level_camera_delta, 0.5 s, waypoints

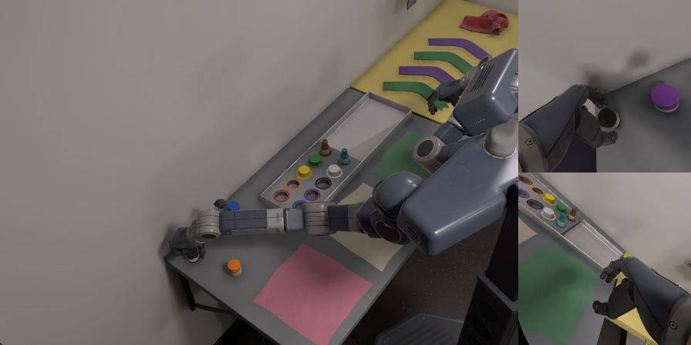R 468 1227 1376, 0 100 0, -79 0 62, 46, tips 15 16 124, 24 77 125, 7 77 125, -10 40 66, -22 39 59. L -356 1371 997, 0 100 0, 90 0 -44, 57, tips 15 -11 124, 24 -83 125, 7 -83 125, -10 -40 66, -21 -39 59. Base. Camera 2207, -8 72 69, 99 11 0

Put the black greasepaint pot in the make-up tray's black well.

R500500500500500500501t500499500i500500500r500500500l500500499 L500500500500500500482t500492500i500510500m500510500r500500499l500499499 B500500500
